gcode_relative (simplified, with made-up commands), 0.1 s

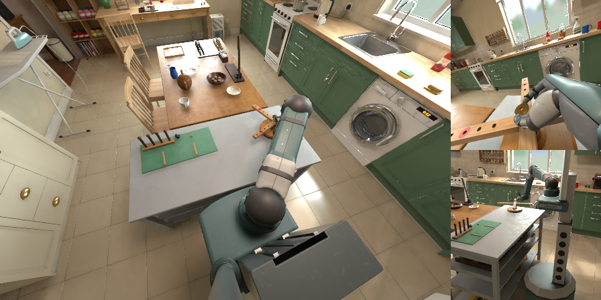R 579 -489 137, 85 -8 -52, -7 -100 4, 16, tips 15 25 124, 15 68 125, 6 45 63. Base. Head -22 57. Camera 5 146 907, 50 -21 -84, -38 -93 0

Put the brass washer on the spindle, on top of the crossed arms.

G91 G1 X0.4 Y-0.9 Z-1.3 A-0.3 B-2.0 C-0.8 S1.3
